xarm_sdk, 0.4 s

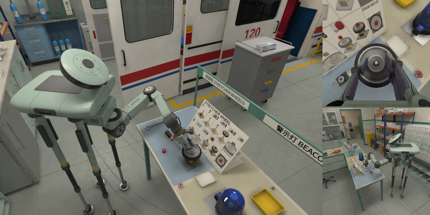R 725 -14 133, 56 -4 -83, -7 -100 0, 45. Base. Camera 684 -842 1102, -14 77 -62, 99 16 -1
arm.set_servo_cartesian([725.4, -14.2, 133.5, 179.9, -34.0, -3.7])
arm.set_gripper_position(321)
base.move(0.0, 0.0, 0.0)

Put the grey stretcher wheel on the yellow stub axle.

arm.set_servo_cartesian([725.2, -13.9, 121.4, 179.8, -34.0, -3.7])
arm.set_gripper_position(258)
base.move(-0.1, 0.0, 0.0)
